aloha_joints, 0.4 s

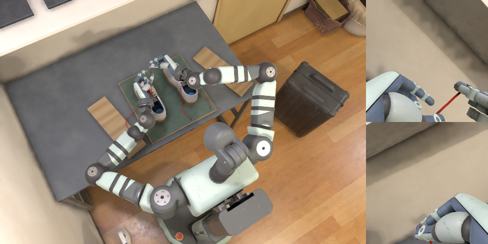R joints 116 39 88 115 42 35 32, 570 -4 1133, 42 87 -26, 90 -44 0, 0, tips 12 37 105, 14 43 106, 5 37 54, -8 36 48. L joints 74 41 98 121 -20 53 -22, 564 9 1082, 49 -86 12, -87 -49 0, 8, tips 12 -24 105, 13 -54 105, 6 -36 62, -8 -34 56. Torso joints 639. Base. Camera -30 280 2260, 27 -23 -94, -51 -86 6
[1.300, 0.723, 1.719, 2.119, -0.345, 0.920, -0.378, 0.10, 0.012, -0.024, 0.105, 0.013, -0.054, 0.105, 0.006, -0.036, 0.062, -0.008, -0.034, 0.056, 2.018, 0.682, 1.543, 2.001, 0.728, 0.618, 0.564, 0.00, 0.012, 0.037, 0.105, 0.014, 0.043, 0.106, 0.005, 0.037, 0.054, -0.008, 0.036, 0.048, 0.639, 0.000, 0.000, 0.000]

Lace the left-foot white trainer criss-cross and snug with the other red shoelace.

[1.302, 0.659, 1.742, 2.072, -0.320, 0.938, -0.379, 0.10, 0.012, -0.024, 0.105, 0.013, -0.054, 0.106, 0.005, -0.036, 0.062, -0.008, -0.033, 0.055, 2.020, 0.682, 1.544, 2.000, 0.732, 0.616, 0.566, 0.00, 0.013, 0.047, 0.101, 0.015, 0.034, 0.102, 0.005, 0.037, 0.054, -0.008, 0.036, 0.048, 0.638, 0.000, 0.000, 0.000]
